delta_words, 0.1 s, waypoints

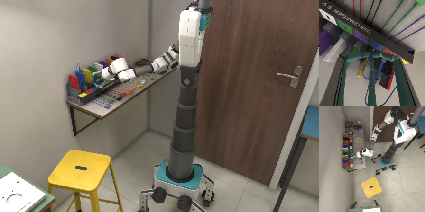R -390 812 1600, -64 63 44, -54 4 -84, 2, tips 0 -12 199, 5 3 197, -4 3 197. Base. Camera 1737, 2 52 85, 100 -4 0

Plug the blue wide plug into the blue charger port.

R left 1 down 4 tipaway 0 open 28t500535483i482475486m517476487 B500500500
